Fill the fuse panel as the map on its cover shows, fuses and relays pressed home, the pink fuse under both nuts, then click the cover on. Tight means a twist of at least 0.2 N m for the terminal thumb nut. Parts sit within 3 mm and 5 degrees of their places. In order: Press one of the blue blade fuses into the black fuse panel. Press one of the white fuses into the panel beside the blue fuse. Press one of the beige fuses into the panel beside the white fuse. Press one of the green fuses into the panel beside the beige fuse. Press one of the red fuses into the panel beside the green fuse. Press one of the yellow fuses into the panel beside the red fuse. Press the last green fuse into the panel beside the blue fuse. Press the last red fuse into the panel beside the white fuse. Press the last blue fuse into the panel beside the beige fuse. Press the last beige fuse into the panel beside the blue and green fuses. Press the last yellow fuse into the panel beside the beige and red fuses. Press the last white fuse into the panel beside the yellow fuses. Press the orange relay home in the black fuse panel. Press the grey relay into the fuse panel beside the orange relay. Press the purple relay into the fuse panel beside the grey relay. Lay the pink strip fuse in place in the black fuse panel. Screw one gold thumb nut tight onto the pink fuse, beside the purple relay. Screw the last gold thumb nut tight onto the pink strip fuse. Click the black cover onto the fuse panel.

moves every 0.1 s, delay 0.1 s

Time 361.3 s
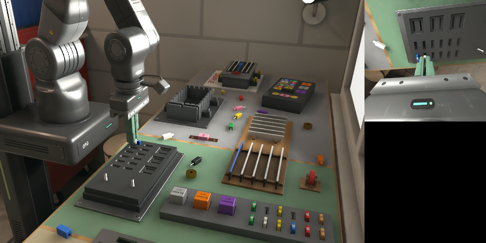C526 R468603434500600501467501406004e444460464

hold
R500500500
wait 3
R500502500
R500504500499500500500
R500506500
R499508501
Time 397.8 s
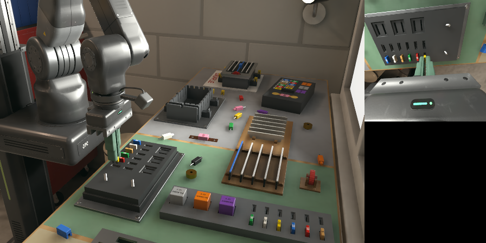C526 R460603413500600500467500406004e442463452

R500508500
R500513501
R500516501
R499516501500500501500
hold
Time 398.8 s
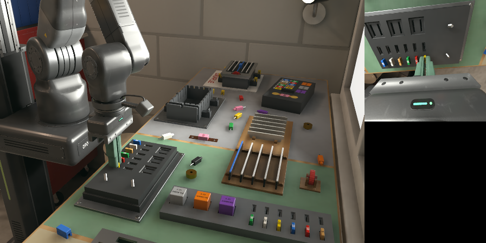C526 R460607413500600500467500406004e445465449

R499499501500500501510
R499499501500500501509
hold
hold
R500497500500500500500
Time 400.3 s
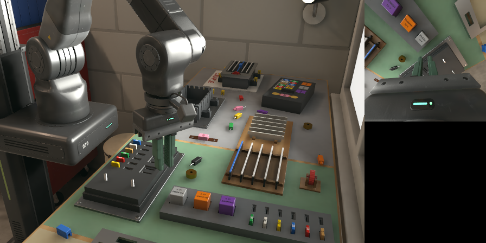C526 R494598393499600500412500452013e457472444

R547499473500530500500
R548500473499532500500
R547501474499537499500
R544503475499540499500
R541508477500530499500
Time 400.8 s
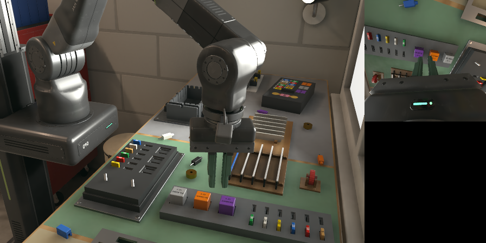C526 R518598380499600500400499508013e469482437

R537513480500515499500
R523517487500505500500
R508517495
R501510500499500499500
hold
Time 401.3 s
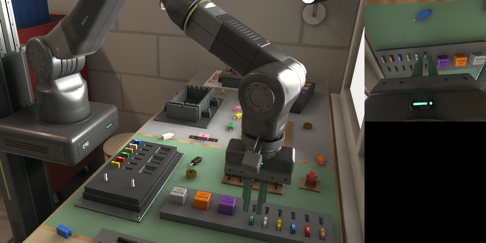C526 R531606372499600501404499529013e480496430

hold
hold
R499505500
R499509500
R500510500
R500508501
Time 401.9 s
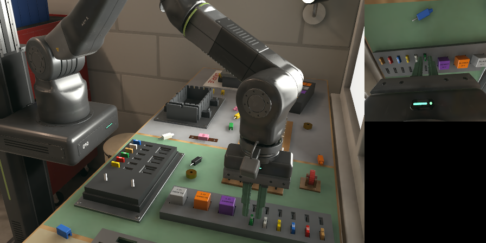C526 R531609372500600500404500529013e481498429

R499505501
R499502501500500500487
hold
hold
hold
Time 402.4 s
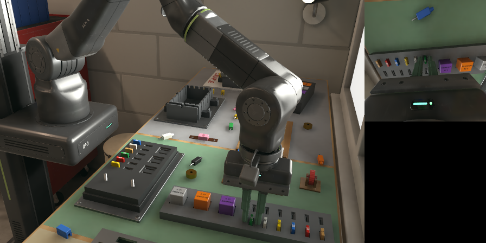C526 R531612372500600500404500529013e481499429

hold
hold
R500497501
R499489501
R498478503
R491470511
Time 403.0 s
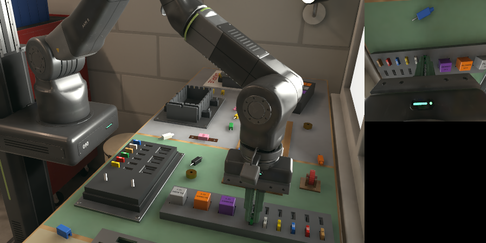C526 R531610372500600500404500529004e481498429

R484467520500498500500
R476474529500485500500
R470485535500471500500
R467493539500466500500
R466496541500467500500
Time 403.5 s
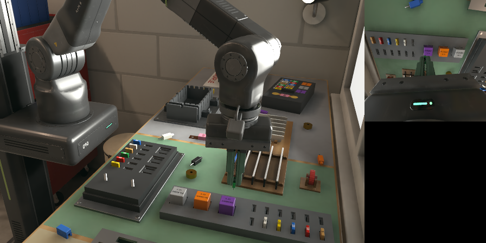C526 R519596386500600500400500501004e468480442

R466498541500470501500
R466499541500472501500
R466500541500473500500
R465500541501472500500
R465499541501472501500
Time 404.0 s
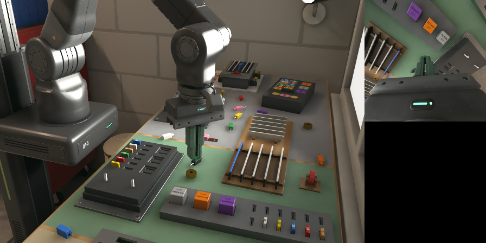C526 R503596405500600499412500452004e459470452

R466499540500471501500
R466501539500465500500
R467503538500462500500
R469506536500473500500
R473510532501488500500
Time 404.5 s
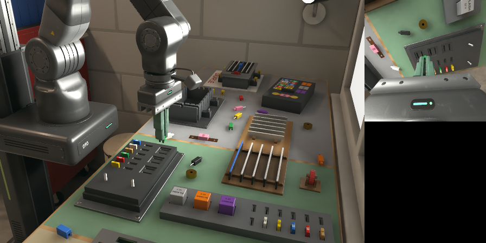C526 R483597429500600499461500408004e445461466

R483514520501496500500
R494515508
R499510501
hold
hold
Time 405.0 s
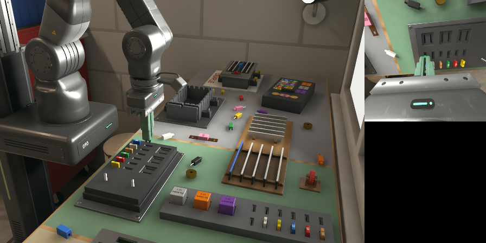C526 R477603436500600500467500406004e448462466

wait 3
R500500500
hold
R500500500
hold
hold
R500502500
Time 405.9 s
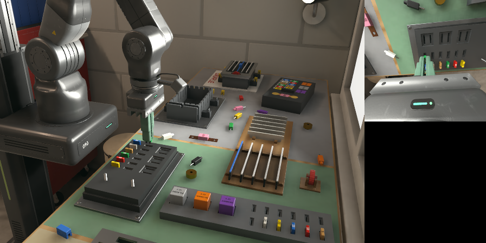C526 R477603436500600500467500406004e448462466

R500504500
R500507501
R499509501
R499513500
R499516500
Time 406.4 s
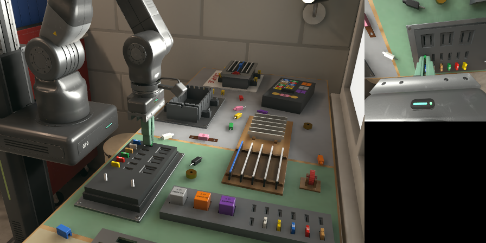C526 R477606436500600500467500406004e451463464

R499517500500501501500
hold
R499507500500500501500
R499501500
R499500501
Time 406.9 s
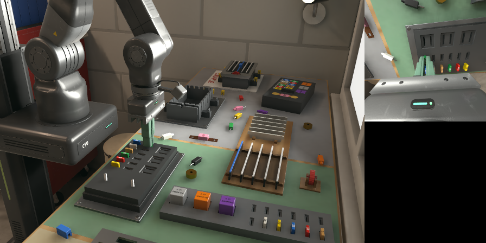C526 R477607436500600500466500406004e453464464

hold
hold
R499499500500500500510
R499499500500500500509
hold
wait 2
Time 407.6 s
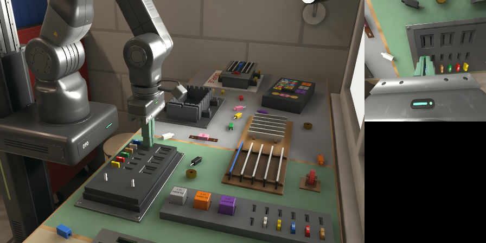C526 R477607436500600500466500406004e452464464

hold
R500494501
R500484501
R508479493500503500500
R522481479500507500500
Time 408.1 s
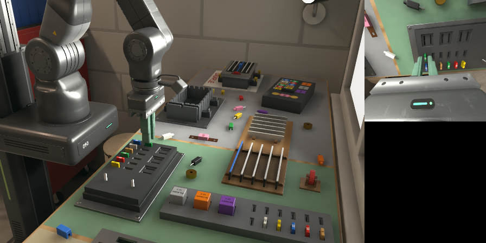C526 R478603436500600500466500406013e449462466

R536487467500516500500
R544494460500527500500
R547498457500532500500
R548499456500531500500
R548499456500528500500
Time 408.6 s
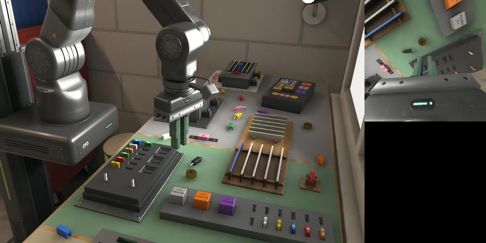C526 R499598416500600500430500428013e455466458

R547500456500527500500
R547500457499527500500
R548499457499527499500
R547499457499527499500
R547500456499527499500
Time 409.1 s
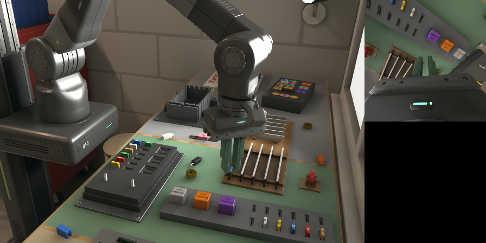C526 R526598392499600500404499472013e472481444

R547500458500531499500
R545501459500537499500
R541505462499532500500
R537511467499517500500
R527516477
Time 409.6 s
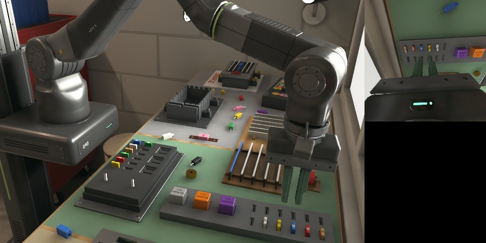C526 R550600369499600501404499528013e487504431

R513518489
R504512498
R501504501
R500500501
hold
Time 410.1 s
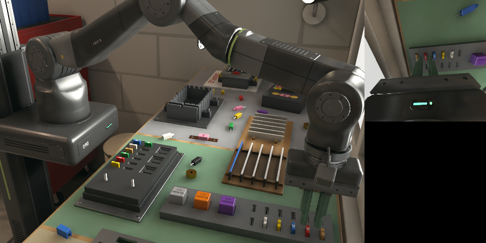C526 R555607365499600500404499530013e493518426

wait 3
R499499502
hold
R499498501
hold
R499499501
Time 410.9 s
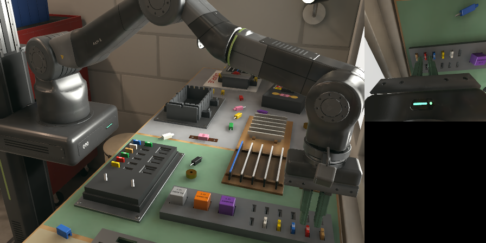C526 R555606365499600500404499529013e493518426

R499500501
R499504501500500499500
R499509501
R499510501
R499509501
R499505501
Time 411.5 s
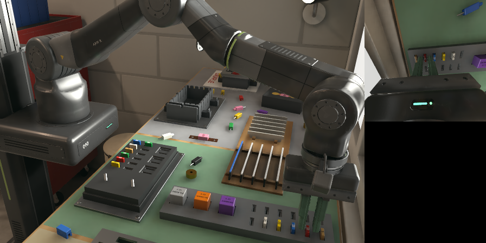C526 R555610365500600500404500529013e493519426

R500502501500500500487
hold
hold
hold
hold
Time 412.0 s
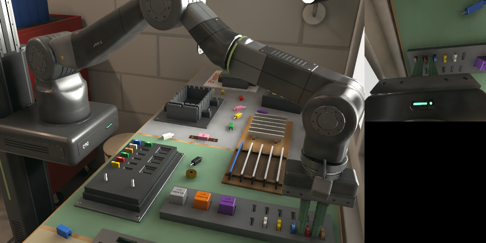C526 R555612365500600500404500529013e493520426

hold
R499497501
R499488501
R497477503
R487468511
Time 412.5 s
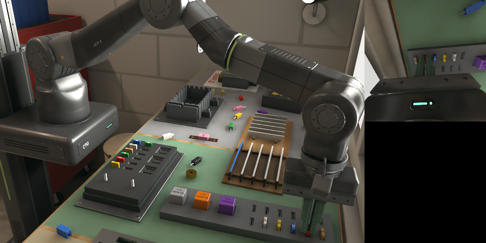C526 R555610365500600500404500529004e493519426

R475466521499497500500
R464473531500483500500
R456485538500468500500
R451494541500465500500
R449498542500469501500
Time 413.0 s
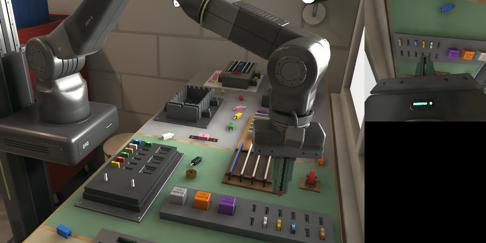C526 R540596377501600500400501505004e481494435

R449500543500472501500
R449500543501472501500
R448499543501472501500
R448499543500472501500
R449499543500472500500
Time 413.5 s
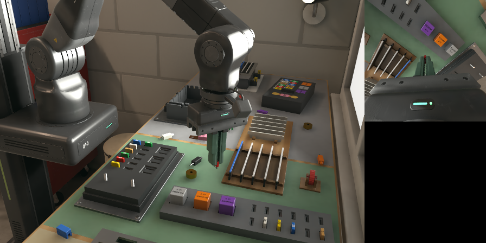C526 R510596402501600500415501447004e461471451

R449500542500471500500
R450501541500467501500
R451502540500464501500
R456506536501474501500
R464510530501487501500
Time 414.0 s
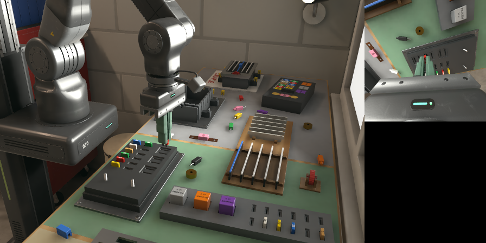C526 R486596422501600500456500410004e448462461

R478514518
R491516508500499500500
R498511502
hold
hold
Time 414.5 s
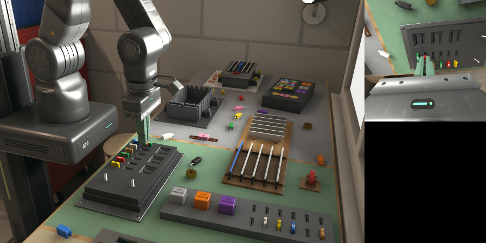C526 R475603431500600500467500406004e448462463

hold
hold
R500500500
hold
R500500500
R500500500
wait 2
R500502500
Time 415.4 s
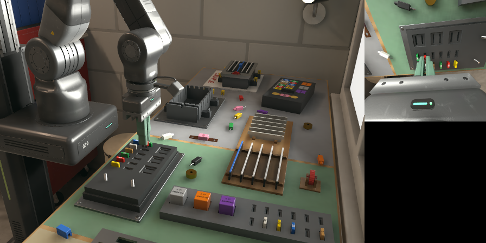C526 R475603431500600500466500406004e448462463

R500504500
R499506500
R499508500
R499513500
R500516500
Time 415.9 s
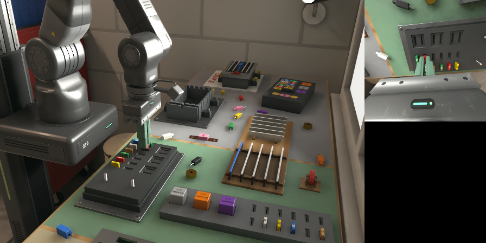C526 R475606431500600500466500406004e450463461

R500516500
hold
R499507500
R499501500
R499499500
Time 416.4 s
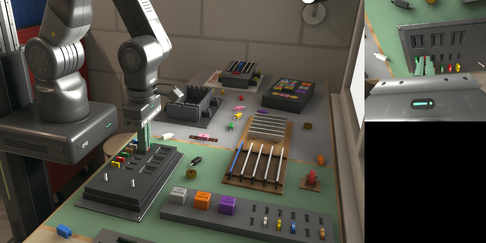C526 R475607431500600500467500406004e452464460

hold
hold
R500499500500500500510
R500499500500500500509
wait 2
R499498501
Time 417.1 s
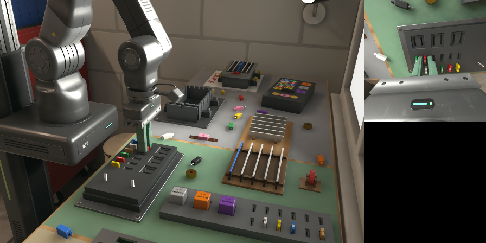C526 R476607431500600500466500406013e452464461

R499490501
R501481499
R513479488500503500500
R526483477500508500500
R535490470500519500500
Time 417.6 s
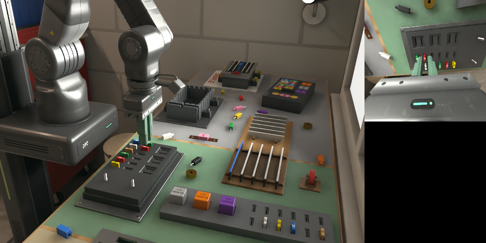C526 R478601429500600500465500406013e447462463

R538495467500528500500
R539499466500529500500
R539500466500526500500
R539500467499524500500
R538499467499524500500
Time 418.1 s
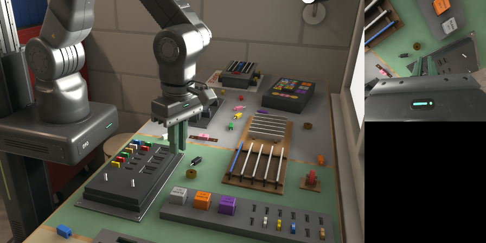C526 R498598411500600501428500431013e457468454

R538499467500524500500
R538499466500523499500
R538500466499523499500
R538500467499523500500
R539500467500524500500
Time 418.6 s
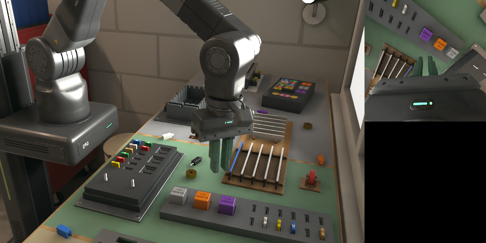C526 R520598392500600500405500469013e470480443

R539500467500526499500
R537501467499531499500
R536503468499533500500
R534509471500522500500
R529514476500508499500
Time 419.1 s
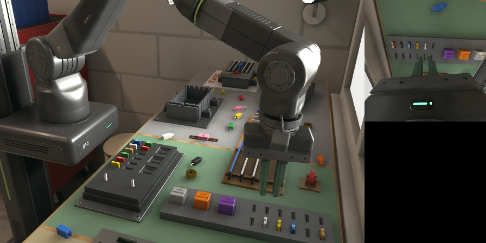C526 R540599374499600500403499522013e483498433

R518516485
R506515495499500499500
R500509500
hold
hold
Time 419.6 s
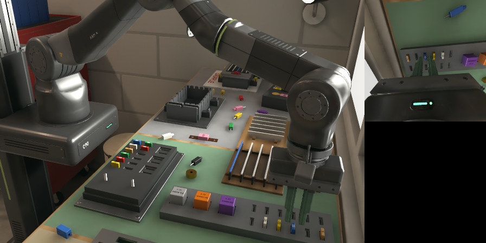C526 R549607366500600500404500530013e489511427

hold
hold
hold
R499498502
hold
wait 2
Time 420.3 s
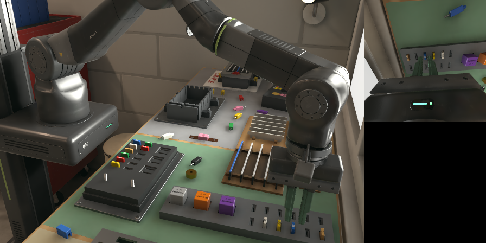C526 R549606367500600500404500529013e489510428

R500505501
R500510501
R500511501
R499508501
R499505501
R499502501500500500487
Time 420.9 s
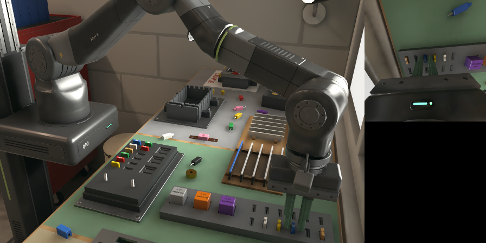C526 R549611367500600500404500529013e490513427

hold
hold
hold
hold
hold
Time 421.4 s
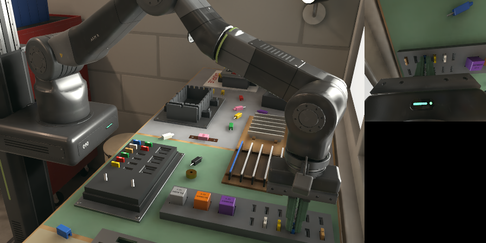C526 R549612367500600500404500529004e490513427

R500497500
R500488500
R498478502
R489470509
R479467517500498500500
R470473524500486500500
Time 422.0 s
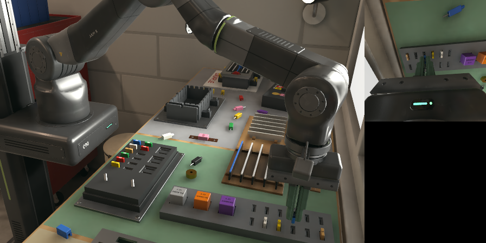C526 R547604368500600500404500529004e487507429

R464484529500474500500
R460493532500470501500
R458497533500472501500
R458498534500474500500
R458499534500475500500
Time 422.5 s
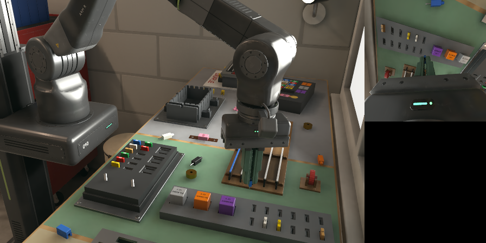C526 R528596383500600500401500488004e474486439

R458499533500476501500
R458499533500476501500
R458499533501476500500
R458499533501476500500
R458499533500476501500
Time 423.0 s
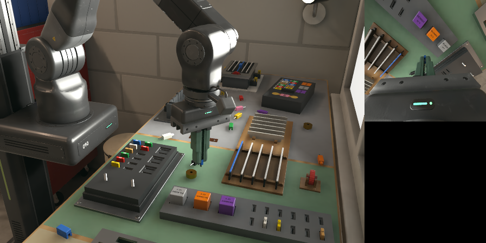C526 R505596401501600500417500445004e460471449

R458500533500474501500
R459501532500468500500
R460502531500465500500
R462506530500476501500
R467510526500490501500
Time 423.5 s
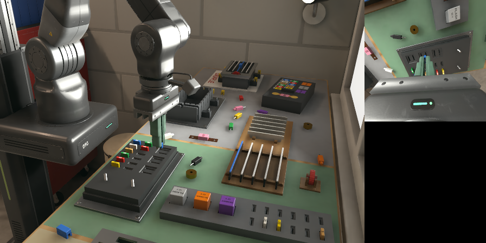C526 R483596418501600500458500409004e447463459

R480514516
R492515506
R498510502
hold
hold
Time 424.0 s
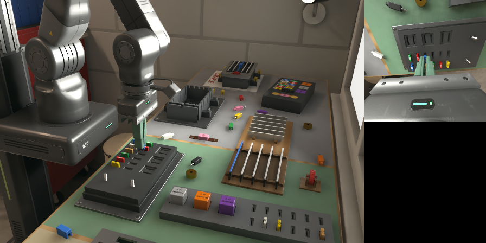C526 R474603426500600500467500406004e447462460

R500500500
hold
R499502499
R499505499500500499500
R500507500
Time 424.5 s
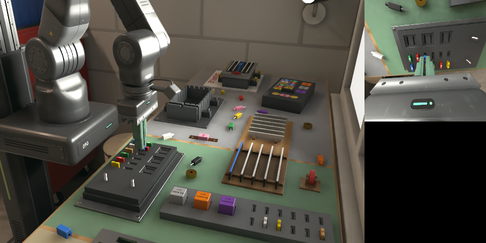C526 R473604426500600500467500406004e448463459

R500508500
R499512501
R499516500
R499517500
hold
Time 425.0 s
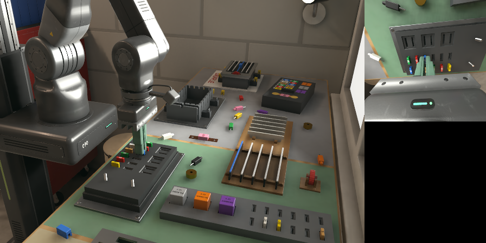C526 R474607426501600500467500406004e451464458

R499506500
R499500500
R499499500
hold
hold
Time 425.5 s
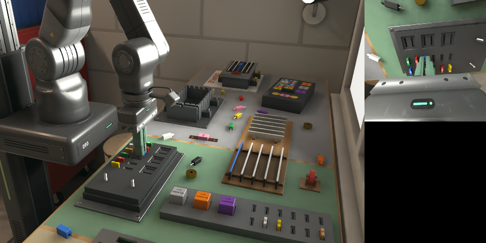C526 R474607426501600500467500406004e451465458

R499499500500500501510
R499499500500500501509
hold
hold
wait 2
R500493501
